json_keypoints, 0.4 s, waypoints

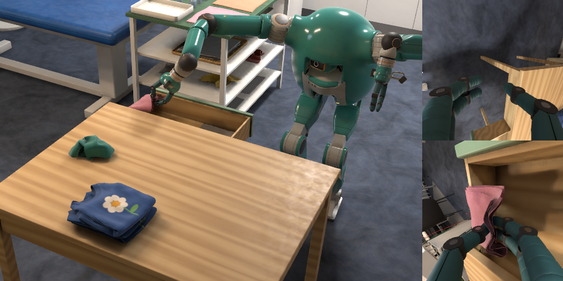R 623 -563 771, 16 -57 -80, 0 81 -58, 0, tips 0 -10 147, 12 6 147, -12 6 147. L 514 292 925, 42 0 -91, 91 -1 42, 35, tips 0 27 146, 12 -26 147, -12 -25 147. Base. Camera 2443 573 1978, -75 -36 -55, -45 89 2
{"right": {"points": [603.9, -494.2, 867.5, 622.9, -571.1, 776.8, 622.9, -554.8, 765.2], "thumb": [0.0, -9.7, 146.6], "index": [11.5, 5.7, 147.2], "middle": [-11.5, 6.2, 147.5]}, "left": {"points": [463.5, 292.9, 1034.3, 538.7, 292.2, 936.8, 488.4, 292.7, 913.7], "thumb": [0.0, 26.9, 145.6], "index": [11.5, -25.9, 146.6], "middle": [-11.5, -25.4, 146.6]}, "base": [0.0, 0.0, 0.000]}

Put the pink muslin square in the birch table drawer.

{"right": {"points": [620.5, -417.7, 786.7, 628.4, -512.8, 713.2, 628.4, -499.2, 698.4], "thumb": [0.0, 8.8, 138.0], "index": [11.5, -7.5, 141.0], "middle": [-11.5, -7.3, 141.5]}, "left": {"points": [463.6, 293.0, 1034.3, 538.7, 292.2, 936.8, 488.5, 292.7, 913.7], "thumb": [0.0, 26.5, 145.5], "index": [11.5, -25.1, 146.5], "middle": [-11.5, -25.1, 146.5]}}
